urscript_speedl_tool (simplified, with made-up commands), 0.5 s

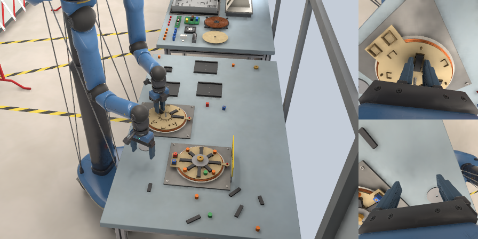R -163 1244 1232, 0 100 0, -87 0 48, 84. L -103 1272 1573, 0 100 0, 79 0 61, 25. Base. Camera 2174, 0 65 76, 100 0 0

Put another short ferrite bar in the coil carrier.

right: speedl(in_tool([0.058, -0.051, 0.012, 0.00, 0.00, -0.15]), a=5)
right: rq_move(135)
left: speedl(in_tool([0.025, 0.044, -0.048, 0.00, 0.00, -0.10]), a=5)
left: rq_move(188)
set_base([0.000, 0.000, 0.000])
